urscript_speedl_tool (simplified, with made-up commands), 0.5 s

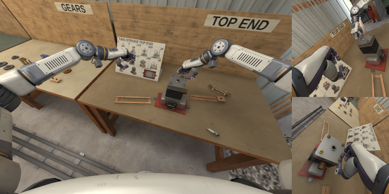R 235 416 491, 1 100 0, -89 1 45, 10, tips 17 29 107, 17 65 108, 7 43 74, -10 40 66, -22 39 59. L -85 340 513, 44 87 22, -78 50 -39, 10, tips 18 -29 106, 18 -65 108, 6 -44 74, -10 -40 66, -21 -39 59. Base. Head 0 50. Camera 632, 0 77 64, 100 0 0

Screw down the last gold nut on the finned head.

right: speedl(in_tool([0.003, 0.002, 0.004, -0.01, 0.00, -0.95]), a=5)
right: rq_move(249)
right: set_thumb([0.000, 0.010, -0.001])
right: set_index([0.001, -0.014, 0.000])
right: set_middle([0.000, 0.000, 0.000])
right: set_ring([0.000, 0.000, 0.000])
right: set_little([0.000, 0.000, 0.000])
left: speedl(in_tool([0.000, 0.000, 0.000, 0.00, 0.00, 0.00]), a=5)
left: rq_move(227)
left: set_thumb([0.000, 0.000, 0.000])
left: set_index([0.000, 0.000, 0.000])
left: set_middle([0.000, 0.000, 0.000])
left: set_ring([0.000, 0.000, 0.000])
left: set_little([0.000, 0.000, 0.000])
set_base([0.000, 0.000, 0.000])
set_head([0.00, 0.00])
